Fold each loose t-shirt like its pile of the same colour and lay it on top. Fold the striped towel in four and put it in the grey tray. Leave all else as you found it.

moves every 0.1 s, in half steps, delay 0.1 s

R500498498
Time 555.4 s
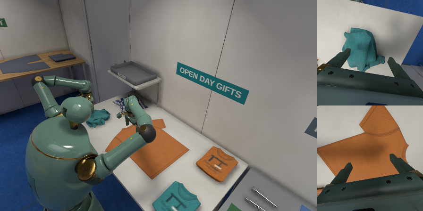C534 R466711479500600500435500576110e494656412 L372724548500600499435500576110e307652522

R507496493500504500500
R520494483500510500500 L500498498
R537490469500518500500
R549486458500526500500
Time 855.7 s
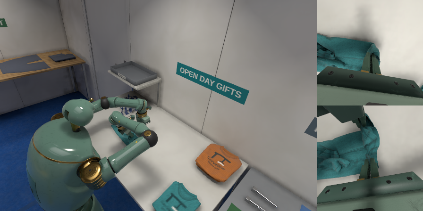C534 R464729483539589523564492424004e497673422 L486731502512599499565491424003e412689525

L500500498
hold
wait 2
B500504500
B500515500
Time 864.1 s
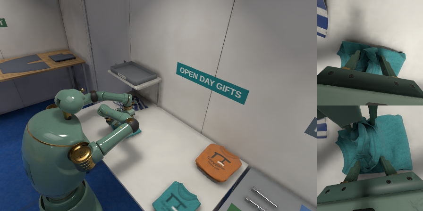C534 R435741519537589527564496424049e469682457 L455742537509600502564496424052e382697557

R495500505 L495500505502500500490
R495500505500498500490 L495500505500500500490
R496500502e496494502 L495500505500500500490
R496500502502500500490e496494502 L495498505500500500490
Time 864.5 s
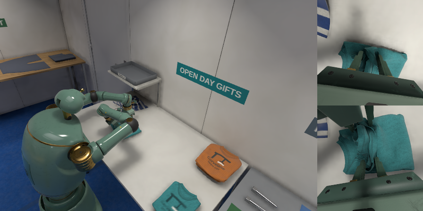C534 R434741520537589527565496424028e468683458 L454742538509600503564496424034e381697558

R497500504502500500490 L495498505502500500490
R495500505500500500491 L495498505502500500490
R494500503500500500491 L495500505500500500490
R494500503500500500497 L495500505500500500493
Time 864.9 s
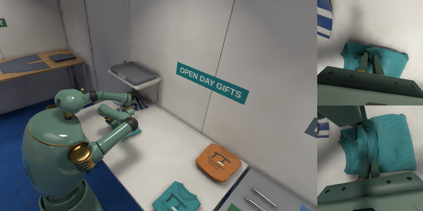C534 R433741521537589527565496424007e467682458 L453742539509600503564497424014e380697559

hold
R500498500500500500503
R500498498
hold
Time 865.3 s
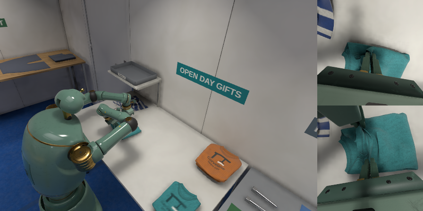C534 R433741521537589527565496424005e467682459 L453742540509600503564497424005e379697559

hold
hold
R500498500500500500495
hold
hold
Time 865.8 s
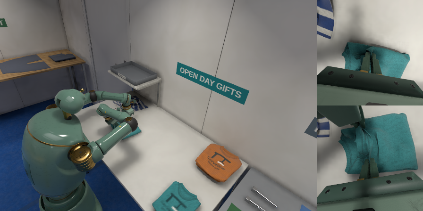C534 R433741521537589527565496424004e467682459 L453742540509600503564497424005e379697559

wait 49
R496494502498500498500 L496492502498500498500
R491490507496500497500 L493488507493500495500
R485486512491500493500 L490484513487498490500
R482486516489500489500 L486486516482498486500
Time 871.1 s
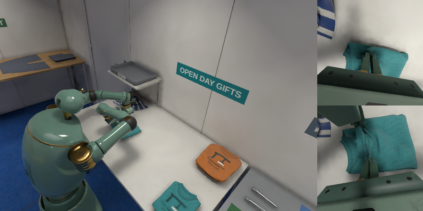C534 R432740522538589525565494424004e465681460 L452741541512599500564492424005e378697560

R482492518489500489500 L484492518482500486500
R482498518489500489500 L484498518484502486500
R482506518489500489500 L486508520484500486500
R480512517489500491500 L486512520486500488500
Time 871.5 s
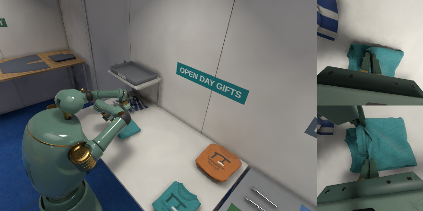C534 R428739527545588517564482425004e456678466 L449740545522597487563476426005e369702564

R484512514491500493500 L488514516489500489500
R489508509495500495500 L493512509491500493495
R494506503 L496506502
R498502500
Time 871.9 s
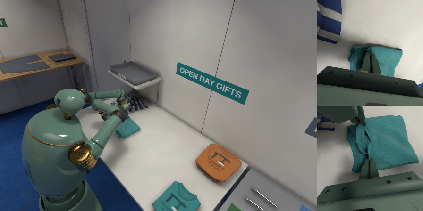C534 R425742529550586512562474426004e447678471 L447743548528594480561466428003e362707566

hold
L498498500
hold
hold
hold
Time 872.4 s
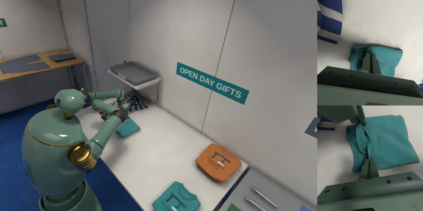C534 R425742529550586512562475426004e447678471 L447743548528594480561466428003e362708566

hold
R496498502502500504514 L496500502504500501514
R495500507505500505518 L493500507507500505518
R493500509507500507500 L491500507509500509500
R493502509509500507511 L493502505509500509511
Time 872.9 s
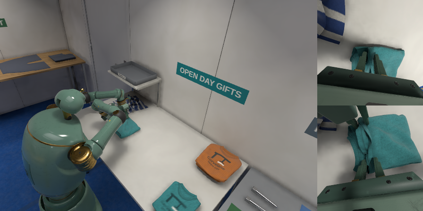C534 R425742531547587514563478426022e448679471 L446743549526595483562470427021e362707566

R495502507509500507500 L493502505511500507500
R495502507509500507511 L495502505511500507511
R495502505509500507500 L495502505511500509500
R495504505507500507503 L496506502509500509503
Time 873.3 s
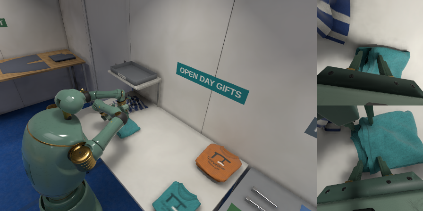C534 R423743532542588520564486424044e450681470 L445744550520598490563480425043e363705566

R496510502507500505500 L496510502509500509500
R496514502507500505500 L496516502509500507500
L498512500507500505500
L500504498502500502500
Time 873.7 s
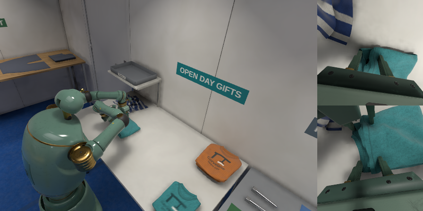C534 R423745533538589524564493424047e452684469 L444746551514599497564488424046e366703565

hold
hold
R500500498
R500502498 L500502500
L498504500
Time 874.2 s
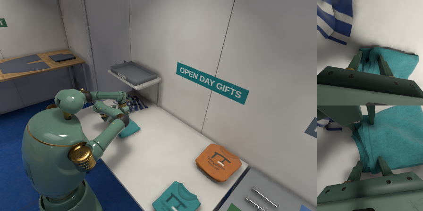C534 R423745533538589524564493424047e453684469 L444747551514599497564489424046e366703565

R498502500 L498504498
R498502500 L500504498
R500502498 L500504498
R500502498 L500504500
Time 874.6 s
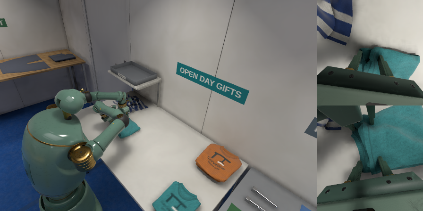C534 R423746533538589524564493424047e453685469 L444748551514599497564489424046e366704565

hold
R500502500 L500502500
L500502498
R500502500500500500495 L500502498500500500494
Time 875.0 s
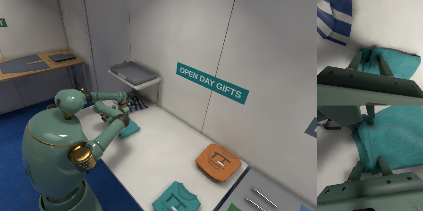C534 R423746533538589524564493424047e453685469 L444748551514599497564489424046e366705565

R500502498 L500504498
R500502496500500500492 L502504498500500500495
R501500496 L501502496
R503500496500500500494 L501502496500500500494
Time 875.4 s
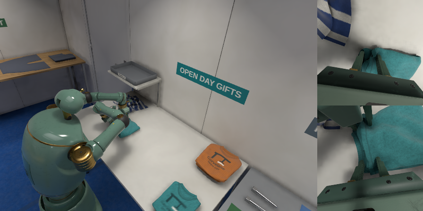C534 R423747533538589524564493424035e453686469 L444749551514599497564489424035e366705565

R503502496 L501504496
R501502496500500500494 L501504496500500500494
R501502496 L501504496
R501502496500500500494 L501504496500500500493
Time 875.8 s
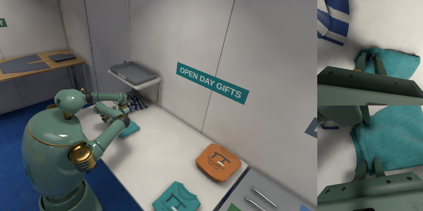C534 R423747532538589524564493424023e454686469 L445750550514599497564488424024e367705564

R504504498 L503504496
R504504498500500500494 L502506498502500502493
R503502496 L502506498
R503504496500500500495 L502506498500500500495
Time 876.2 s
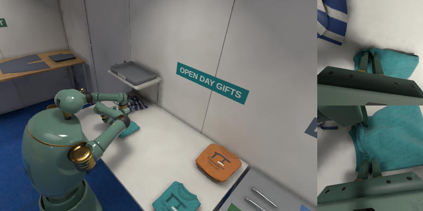C534 R424747531538589524564493424013e454686468 L445750549514599497564489424013e368705564

R503504496 L503506496
L503508496500500500495
R503504496 L503506496500500502495
R503504496
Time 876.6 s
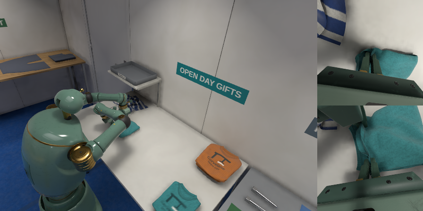C534 R424747531539589525565493424008e455685468 L446750548514599497564488424006e368705564

hold
L502506498
hold
hold
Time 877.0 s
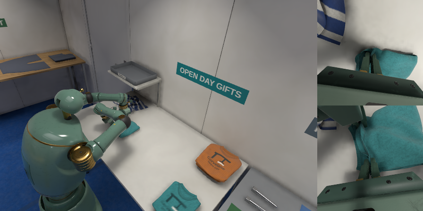C534 R425747530539589525565493424008e456685468 L446749548514599497564489424006e369705564

hold
R504498498 L500498498502500500500
R503488496 L501488496502500502500
R503478496500500502500 L503478496502502502500
R503470494502500502500 L503468494504502503500
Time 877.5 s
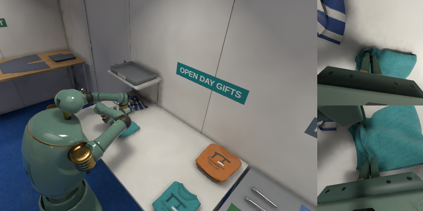C534 R425746530539589524564493424007e456685467 L446748548513599498564490424006e369704564

R505464491502500502500 L505462491506500503500
R507460489502500502500 L507460489504500503500
R508460487502500504500 L508458487504500503500
R510462487504500503500 L508460487505500505500
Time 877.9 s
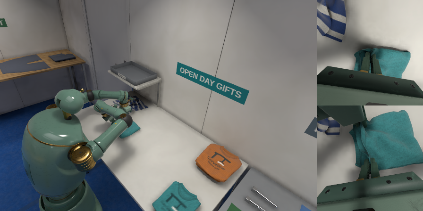C534 R426739528537589526565495424006e459680465 L448741546511599501564494423005e373698563

R512466484 L510464485505500505500
R512466484502500502500 L510466485504500503500
R508474487502500502500 L508474485504500501500
R507480489502500502500 L505480489502500502500
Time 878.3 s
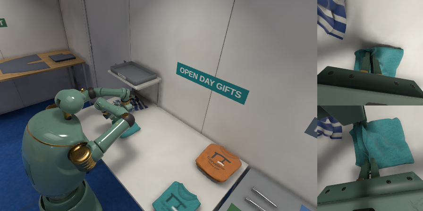C534 R429731526535589528565498424006e463676461 L450733544508600505564499423005e377691560

L503488494
hold
hold
hold
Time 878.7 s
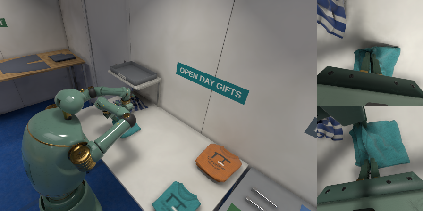C534 R430729524534589529565500424006e464675459 L451731542507600506564500424005e379689559

hold
R503490494 L503490494
R507480489 L509480489
R512470480 L514470480
R515466474 L517464474
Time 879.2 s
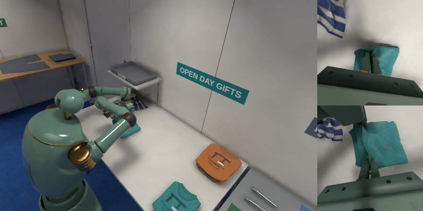C534 R431727523535589529565499424006e465673458 L452729541507600505564500424005e380687558

R520464469 L519462472
R522466465 L520464467500498500500
R524468463500498502500 L522468463500496502500
R523470461500494502500 L520472463498494502500
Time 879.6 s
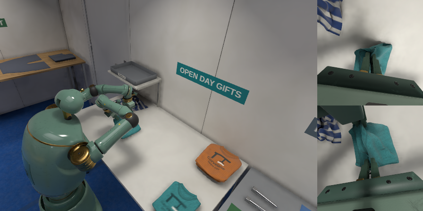C534 R435720517535589529565500424006e469669452 L456721535507600506565500424005e385681554

R523476459498492500500 L520474463496494502500
R521480459498494500500 L516480466496494502500
R518486466498496500500 L512486470498494502500
R513490474 L509490477
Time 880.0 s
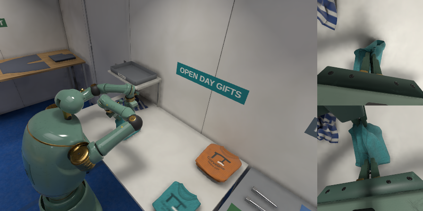C534 R440715509532590530568500427006e476666443 L460716528504600504568500427005e391676548

R506494487500498500500 L504494487500498500500
hold
hold
hold
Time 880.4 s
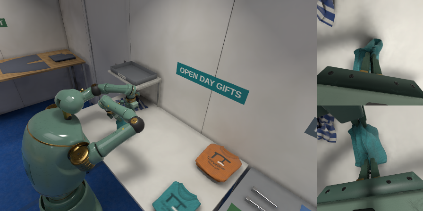C534 R442714505532590531570500428006e478666439 L462715525504600504570500428005e393675545

hold
R498494498 L498494498
R498484498e496486497 L498482498e497490494
R496470499e491468491 L496468499e495476489
R496458497e486454486 L496456497502500498500e492462485
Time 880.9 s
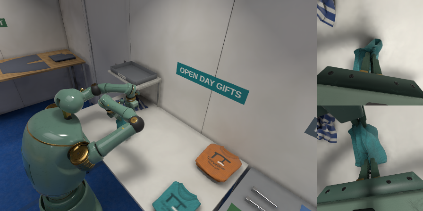C534 R442711505532590531570500428006e478664439 L462712525504600504570500428005e393674545

R498450496e486448484 L498448496e494456481
R500450498e486450484 L500450498e495458478
R500452498e486452486 L500452498e495460478
R498452498e486452486 L498452500e496460480
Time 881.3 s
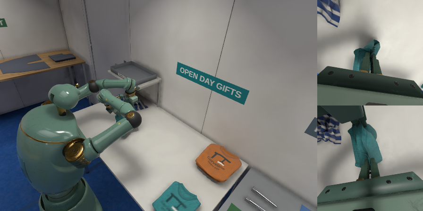C534 R441701505532590531569500428006e474654436 L461702525504600504570500428005e391665541

R498460498502500498500e489458489 L498460500e496466482
R500460500e489458489 L500460498e496464480
R500458500e486456488 L500458498e495460478
R498454498e486454488 L498456498e497460478
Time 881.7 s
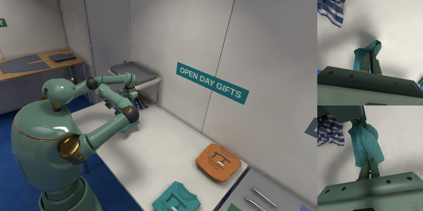C534 R441692505532589531569500428006e471644433 L461693525505600504570500428005e390657537

R498454500e486452488 L498456500e497462478
R500456500e486452488 L500454500e499460476
R500456500e489454489 L500454500e499460476
R500456500500500502500e489456489 L500458500500500500500e501464476
